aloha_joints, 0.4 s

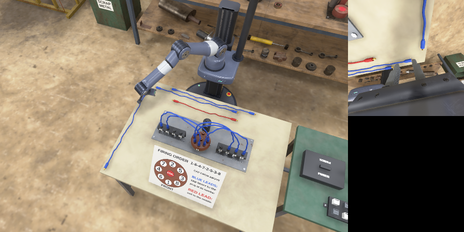R joints 32 66 43 -17 95 -35, 486 -342 116, -49 -4 -87, 9 -100 -1, 34. Torso joints 539. Base. Camera 1329 211 1529, -45 -20 -87, -37 93 -3
[0.558, 1.157, 0.743, -0.296, 1.664, -0.620, 0.31, 0.539, 0.000, 0.000, 0.000]

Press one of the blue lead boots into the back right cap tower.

[0.635, 1.350, 0.496, -0.420, 1.759, -0.754, 0.31, 0.539, 0.000, 0.000, 0.000]
